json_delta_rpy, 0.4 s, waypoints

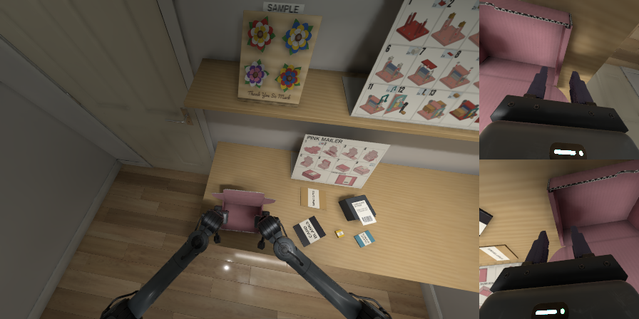R 322 -114 107, 26 -2 -96, 9 100 0, 44. L 349 95 102, 30 -4 -95, 10 99 -1, 44. Base. Head 0 63. Camera 223 0 946, 45 0 -89, 0 -100 0

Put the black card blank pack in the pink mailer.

{"right": {"position": {"x": -44.4, "y": 7.6, "z": 7.6}, "rotation": {"roll": 0.4, "pitch": 4.3, "yaw": 5.1}}, "left": {"position": {"x": -65.9, "y": 11.5, "z": 13.2}, "rotation": {"roll": 1.2, "pitch": 6.0, "yaw": 5.5}}, "base": {"forward": -0.1, "left": 0.0, "turn_left": 0.0}}
